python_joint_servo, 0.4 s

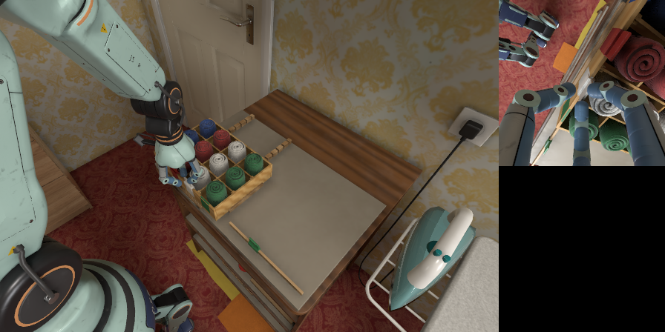R joints -32 10 135 -10 28 31, 264 177 114, 0 0 -100, 99 17 0, 17, tips 0 -17 147, 14 8 146, -14 8 146. Torso joints 262. Base. Camera 169 -284 684, 35 54 -77, 83 -56 -1
arm.servo_j([-0.564, 0.171, 2.357, -0.175, 0.491, 0.543])
arm.gripper.move(0.017)
arm.move_thumb(0.000, -0.017, 0.147)
arm.move_index(0.014, 0.008, 0.146)
arm.move_middle(-0.014, 0.008, 0.146)
torso.move(0.262)
base.move(0.000, 0.000, 0.000)

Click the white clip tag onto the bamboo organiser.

arm.servo_j([-0.564, 0.195, 2.360, -0.184, 0.467, 0.553])
arm.gripper.move(0.019)
arm.move_index(0.014, 0.009, 0.146)
arm.move_middle(-0.015, 0.008, 0.146)
